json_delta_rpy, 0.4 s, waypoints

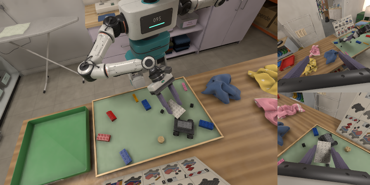R 570 -129 91, 67 20 -72, 29 -96 1, 63. L 334 368 409, 76 -34 -55, -48 -87 -13, 128. Base. Camera 815 -379 674, -57 18 -80, 41 91 -9

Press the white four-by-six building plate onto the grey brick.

{"right": {"position": {"x": 39.0, "y": -31.5, "z": 8.1}, "rotation": {"roll": 0.2, "pitch": 0.2, "yaw": 25.1}, "grip": 0.41}, "left": {"position": {"x": 0.1, "y": 0.0, "z": 0.0}}, "base": {"forward": -0.2, "left": 0.0, "turn_left": 0.0}}
